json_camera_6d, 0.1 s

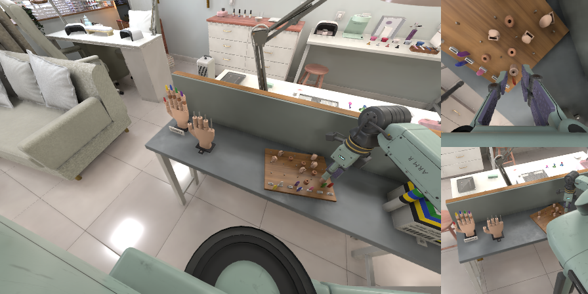R 395 95 572, 0 66 75, 88 -36 31, 27. Base. Camera 566, 0 -66 -75
{"arm": {"position": [0.395, 0.095, 0.572], "rotation": [-0.474, -0.663, 0.579, 0.880, -0.358, 0.310], "gripper": 0.027}, "base": [0.000, 0.000, 0.000]}

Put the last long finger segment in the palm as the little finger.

{"arm": {"position": [0.394, 0.102, 0.580], "rotation": [-0.474, -0.663, 0.579, 0.880, -0.359, 0.310], "gripper": 0.027}, "base": [0.000, 0.000, 0.000]}
